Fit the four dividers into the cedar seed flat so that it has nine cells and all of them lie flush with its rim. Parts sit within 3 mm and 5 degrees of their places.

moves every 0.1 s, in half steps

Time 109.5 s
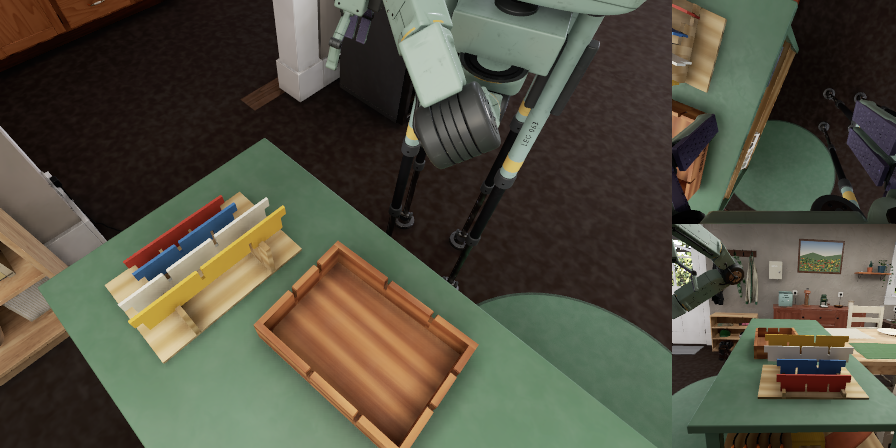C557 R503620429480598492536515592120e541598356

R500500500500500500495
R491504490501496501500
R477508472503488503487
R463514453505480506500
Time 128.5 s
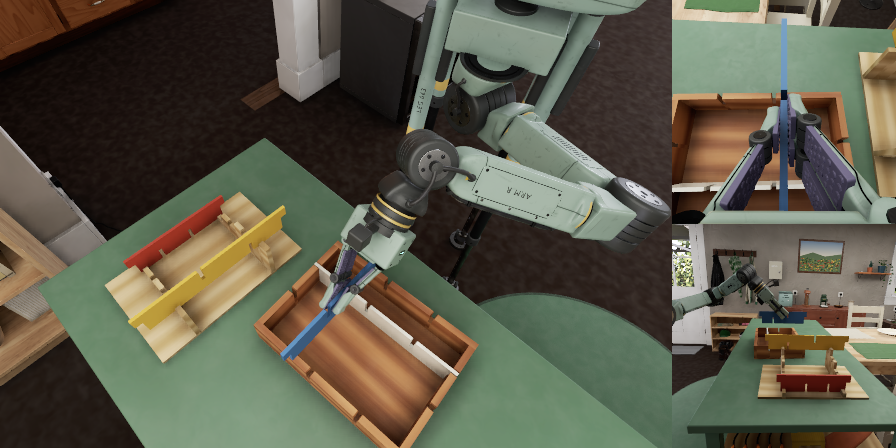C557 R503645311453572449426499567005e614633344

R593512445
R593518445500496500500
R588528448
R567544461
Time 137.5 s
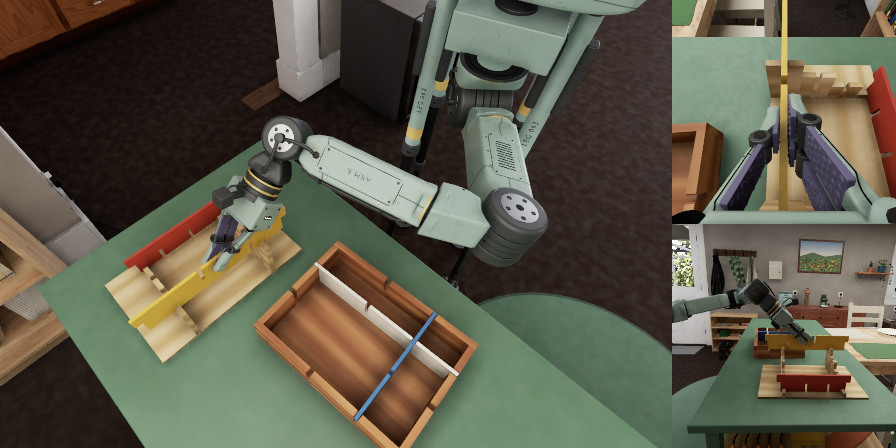C557 R448658337448567447429500571005e564631336

hold
R500480500
R503458497501502501500
R516448491500512500500
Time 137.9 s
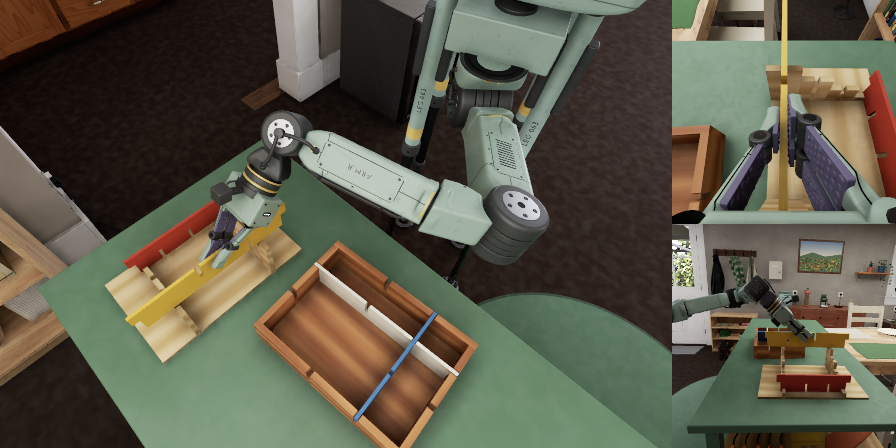C557 R449654337447567448430500571005e564629337

R534456481500524500500
R545474475500532500500
R550492471501536501500
R552502472500538500500
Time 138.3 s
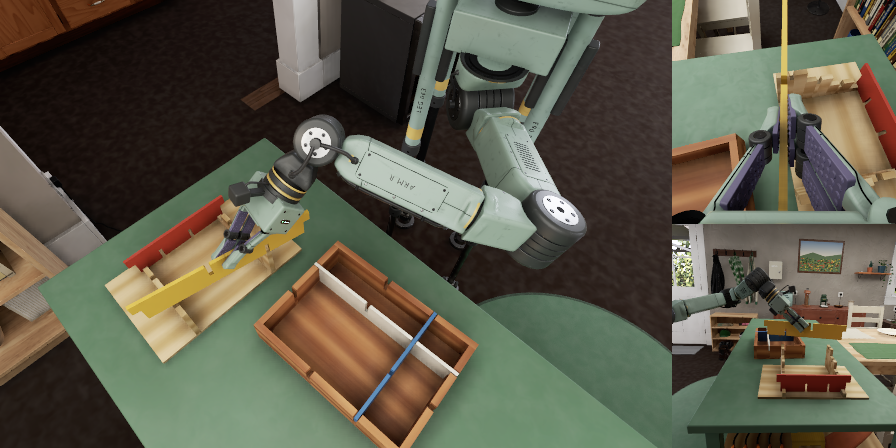C557 R457648332437567461447500585005e580632335

R554504470500538500500
R552504472500538500500
R552506472500538500500
R554506470500538500500e550554511
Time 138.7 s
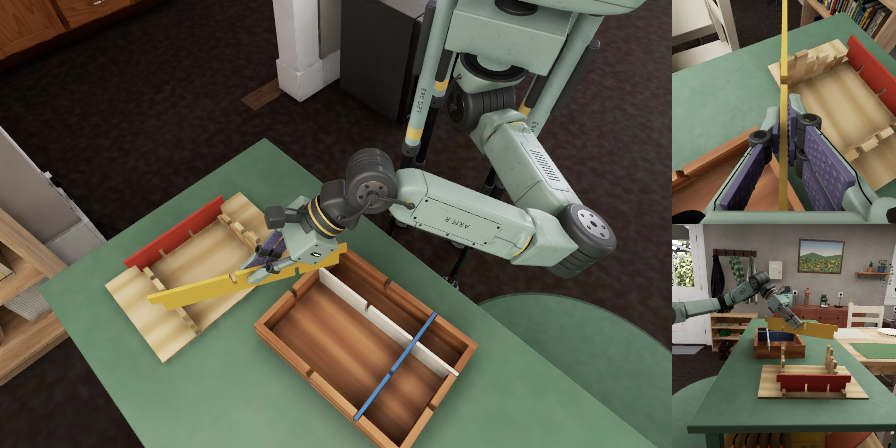C557 R469649325428567480473500596005e597643337

R552504472500536500500e539550511
R554506470500538500500e528546510
R552506472500538500500
R552506472500538500500
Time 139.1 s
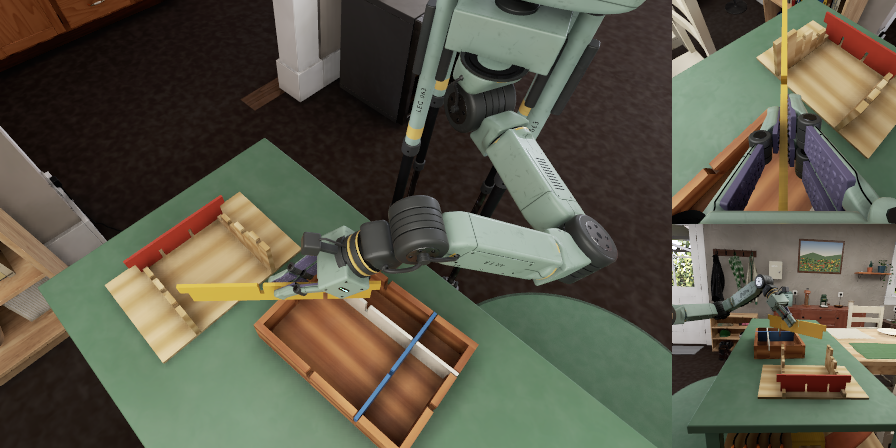C557 R481650319425567501501499600005e603653339

R555504472499538499500
R555504472499536499500
R554504470499538499500
R552506472500538500500
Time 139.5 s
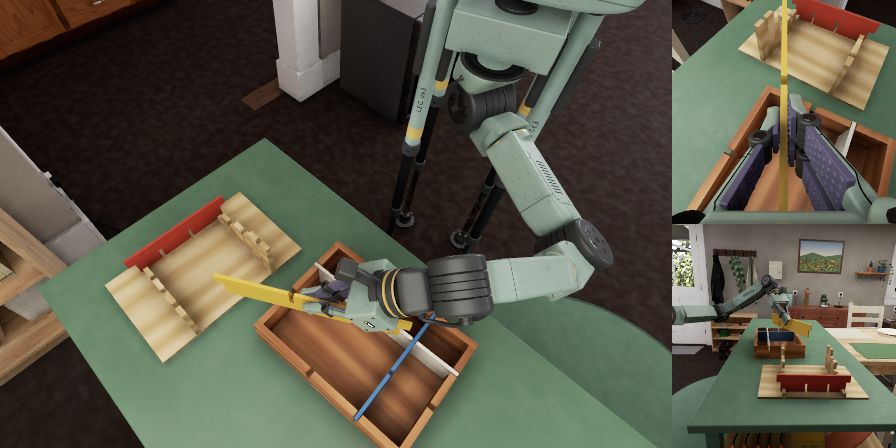C557 R493651313429567521528500596005e604656340

R554506470500538500500
R555508472499538499500
R554510473499536499500
R545520475499532499500
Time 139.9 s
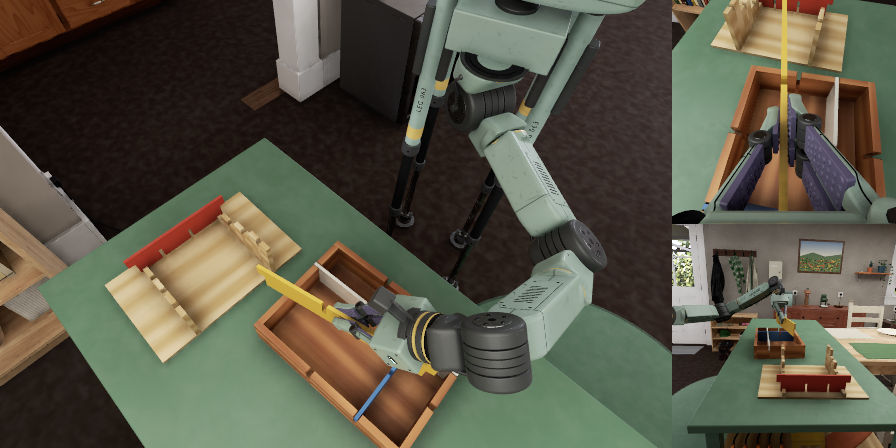C557 R505653307437566540554500584005e600655338

R538532479499528499500
R523538487499516499500e496500498
R509536495499506499500e510498502
R501522499e510496502
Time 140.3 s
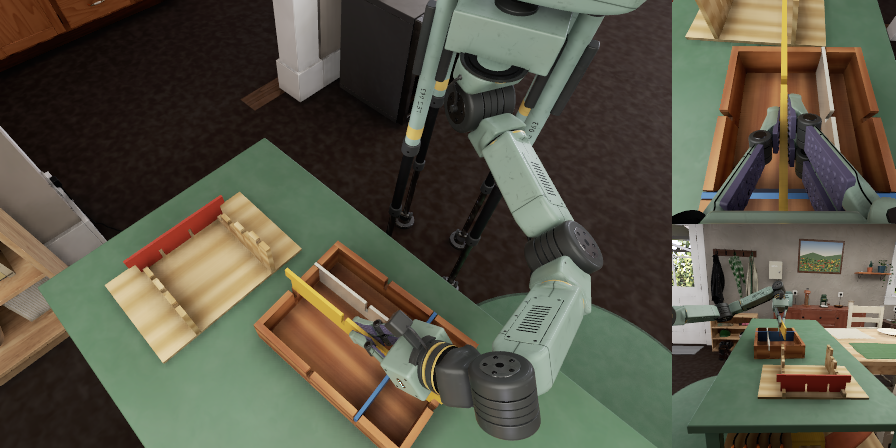C557 R510660304443567548565500576005e598655338

hold
hold
hold
R501510499
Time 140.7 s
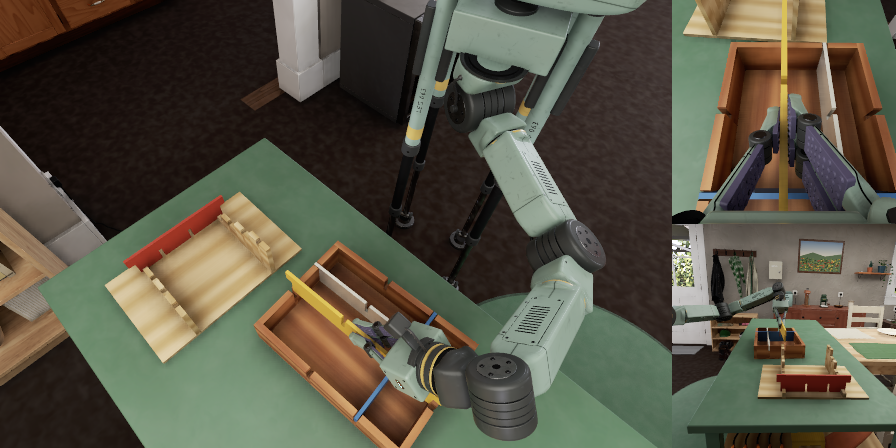C557 R510661304444567548565500576005e599654338

R501522499
R500528500
R500528500
R500524500
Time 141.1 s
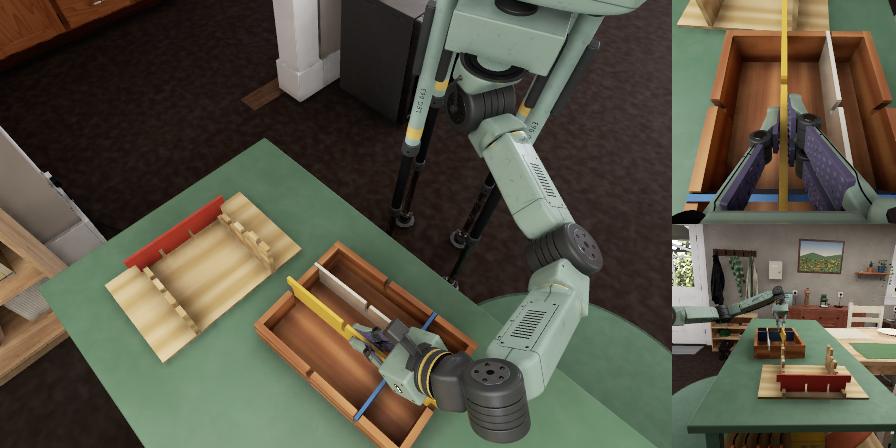C557 R510666303444567548565500576005e600657338

R500520500
R500512500
R500506500
hold
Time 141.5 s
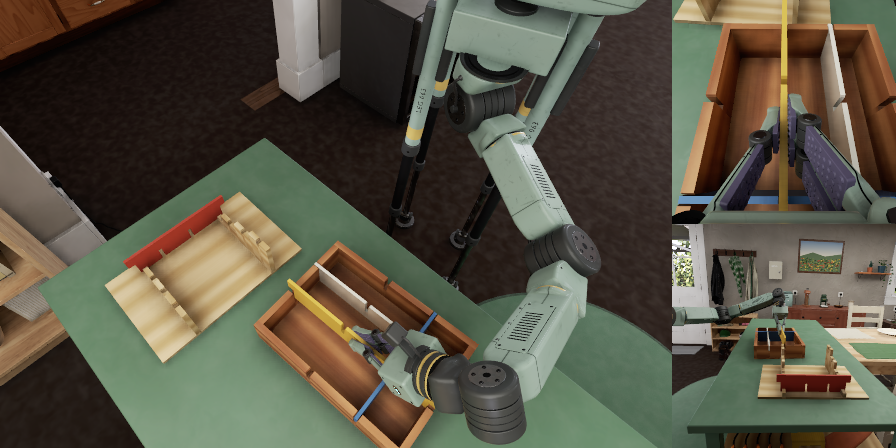C557 R510669303444567548565500576005e600659339

hold
R500500500
R500504500
R500506500
R500508500
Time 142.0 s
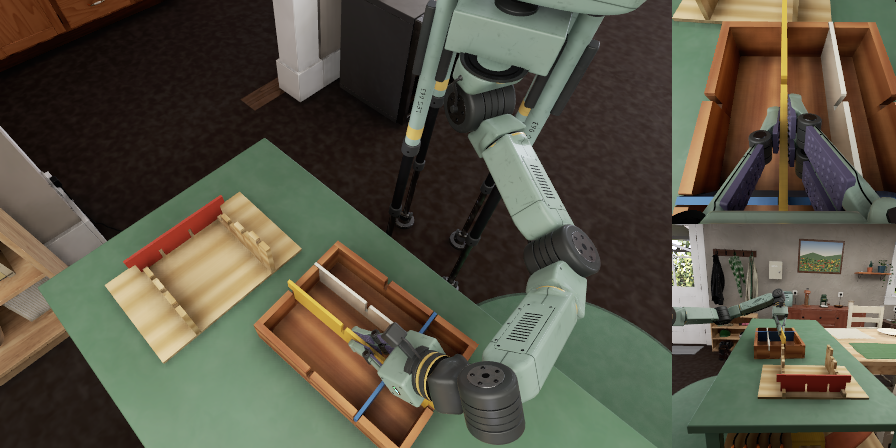C557 R510670303444567548565500576005e600659339

R500512500
R500516500
R501518501
R501518501
